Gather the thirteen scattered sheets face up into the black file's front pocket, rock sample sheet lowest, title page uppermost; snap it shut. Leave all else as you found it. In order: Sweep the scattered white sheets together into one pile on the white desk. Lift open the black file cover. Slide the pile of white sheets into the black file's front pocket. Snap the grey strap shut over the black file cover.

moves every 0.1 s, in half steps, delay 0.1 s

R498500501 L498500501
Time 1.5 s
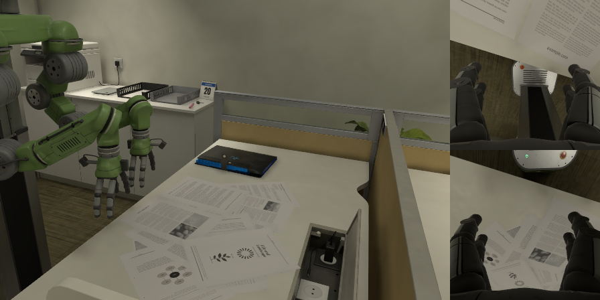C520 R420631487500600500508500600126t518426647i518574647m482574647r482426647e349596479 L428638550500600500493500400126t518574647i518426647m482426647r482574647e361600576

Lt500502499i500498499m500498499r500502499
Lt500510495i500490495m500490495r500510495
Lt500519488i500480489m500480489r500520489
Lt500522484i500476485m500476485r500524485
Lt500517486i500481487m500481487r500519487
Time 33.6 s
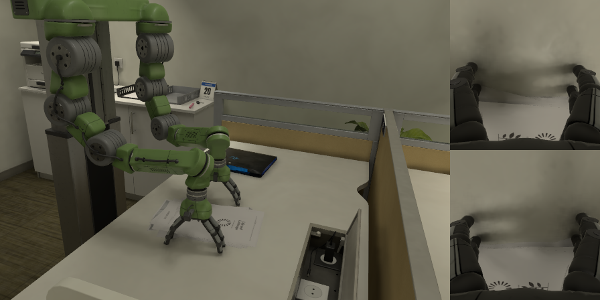C520 R483661479497599488402500521126t518416641i518583641m482585640r482416640e411597510 L498660549502599512599500484126t518580643i518421644m482417642r482581643e443606596

R503506515r500495496 L497508495500502500500t500502499i500497498m500499499r500503498
R502506513t500495497i500505496m500505496r500494495 L497508495t500506496i500493496m500496497r500507495
R502506513502498499500t500496497i500505497m500505497r500495496 L497508495t500503498i500496498m500499499r500504497
R502506511t500495496i500506496m500506495r500494495 L497508495t500507495i500493495m500495496r500507494
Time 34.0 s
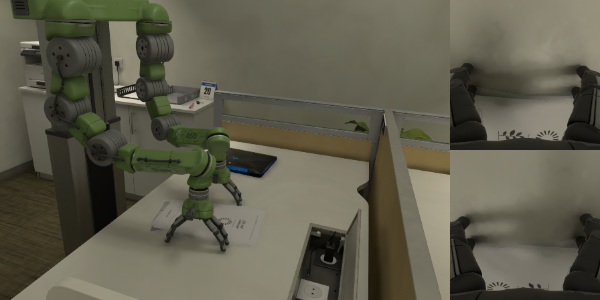C520 R484662481497599488402500520126t518411637i518589637m482591635r482408634e411597510 L498662548502599512599501483126t518585640i518415640m482411638r482588638e444606595

R503504508499498498500t500496497i500505497m500505496r500495496 L497508492t500503498i500497498m500499499r500504497
R502506506t500495495i500506496m500507495r500492494 L497508492501502497500t500507494i500492494m500494495r500508493
R501506504500498500500r500491494 L497508492t500503497i500496497m500498498r500504497
R501508504t500495495i500506496m500510493r500488491 L497508492t500507494i500492495m500493495r500509494
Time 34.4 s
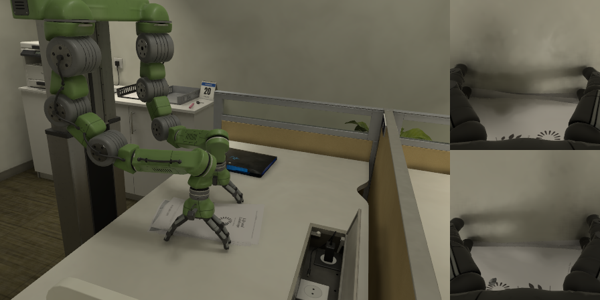C520 R484663482498599488402500519126t518405632i518595633m482595633r482406633e412598511 L498662546502599512598500482126t518592634i518408635m482407634r482592634e444606594

R499508503t500496497m500510493r500488491 L495510493t500503497i500496497m500495496r500508494
Rt500496498i500504498m500510493r500488491 L497510495t500505496i500494496m500491494r500511492
R498504497t500498499i500502499m500506494r500489491 L496506501
R498496489 L500502510i500497498m500492494r500510492
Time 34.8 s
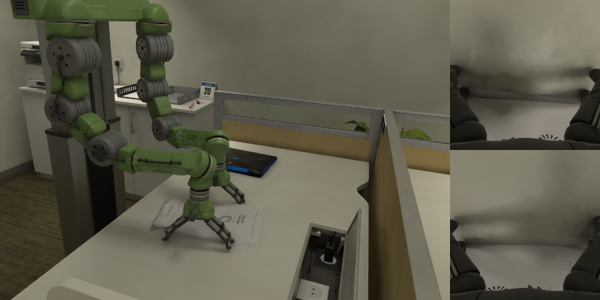C520 R484664482498599488402500518126t518400629i518601630m482607624r482395626e412598511 L498663545502599512598500482126t518597630i518402632m482402631r482598631e444606594

R495480479t500505504i500494503m500491506r500506504 L500486522t500494505i500507504m500506503r500495503
R493454468t500510509i500488507m500485510r500515510 L504458534t500488509i500513508m500513508r500488508
R492436467t500512509i500488507m500486508r500515509 L503436537t500488509i500513508m500513508r500487508
R492430471t500513510i500489508m500490506r500513509 L504430534t500489508i500511507m500512508r500489507
